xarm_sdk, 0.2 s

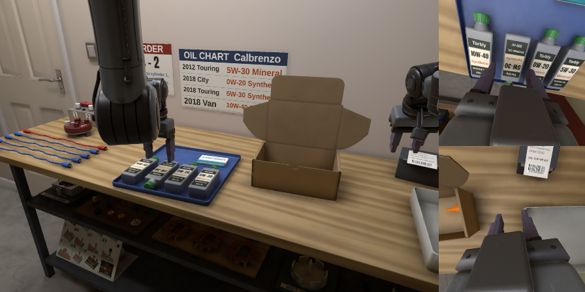R 453 -287 173, 44 -6 -90, 5 -99 9, 40. L 344 392 88, 0 0 -100, -1 -100 0, 68. Base. Camera -361 -62 468, 87 31 -39, 34 -94 0
right.set_servo_cartesian([452.7, -286.6, 172.8, 174.0, -25.7, 5.5])
right.set_gripper_position(365)
left.set_servo_cartesian([344.3, 391.7, 87.6, 179.9, 0.0, -0.5])
left.set_gripper_position(612)
base.move(0.0, 0.0, 0.0)

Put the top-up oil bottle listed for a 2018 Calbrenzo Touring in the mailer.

left.set_servo_cartesian([343.1, 395.5, 86.9, 180.2, 0.1, -0.3])
base.move(0.0, 0.1, 0.0)
